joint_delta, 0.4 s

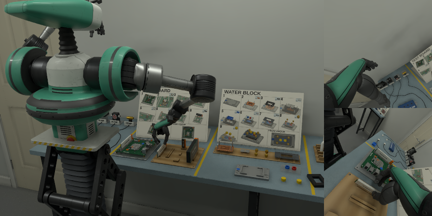R joints 62 61 -96 95 113 -43 -75, 384 -196 66, 0 0 -100, 3 100 0, 21, tips 15 29 124, 24 64 125, 6 64 125, -10 40 66, -22 39 60. L joints 101 37 -54 83 66 -105 36, 532 199 600, 0 0 -100, -100 0 0, 96, tips 15 12 123, 21 -106 124, 4 -106 125, -13 -107 122, -28 -104 102. Torso joints 404. Base. Camera -898 -684 735, 88 33 -33, 33 -94 -5

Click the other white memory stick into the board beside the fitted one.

R510494480495508511495501t500500500i500500500m500500500r500500500l500500500 L500500500499500500499500 B500500500
